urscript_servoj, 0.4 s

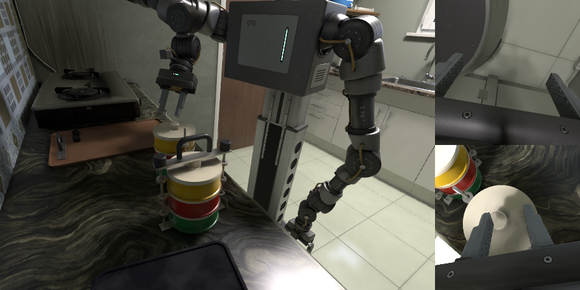R joints 109 16 -113 134 -61 -37 -9, 481 -57 1055, 55 31 -78, 53 -85 4, 40. L joints -9 23 -73 51 8 -24 59, 72 275 423, 9 0 -100, 21 98 2, 110. Torso joints 794. Base. Camera 844 479 1287, -65 -60 -47, -70 71 6
servoj([1.9083, 0.2726, -1.9643, 2.3346, -1.0722, -0.6382, -0.1603]) # right
rq_move(161) # right
servoj([-0.1534, 0.3993, -1.2802, 0.8826, 0.1387, -0.4270, 1.0282]) # left
rq_move(0) # left
set_torso([0.794])
set_base([0.000, 0.000, 0.0000])

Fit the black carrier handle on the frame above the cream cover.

servoj([1.7952, 0.6020, -1.9334, 2.2281, -0.8970, -0.5839, -0.8508]) # right
servoj([-0.1540, 0.4003, -1.2803, 0.8830, 0.1391, -0.4246, 1.0285]) # left
